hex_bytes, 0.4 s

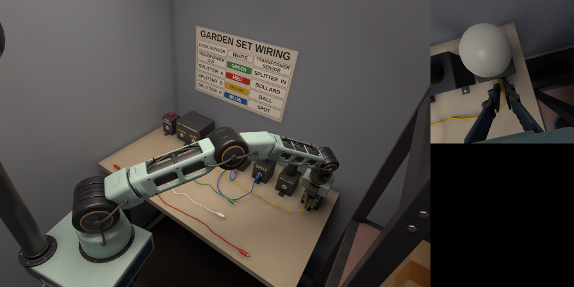R 427 800 696, 16 96 22, 81 0 -59, 13. Base. Camera 857, 3 60 80, 100 -6 0

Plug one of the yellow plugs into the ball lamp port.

8807EB81E7FD82E7EBFFF800800800
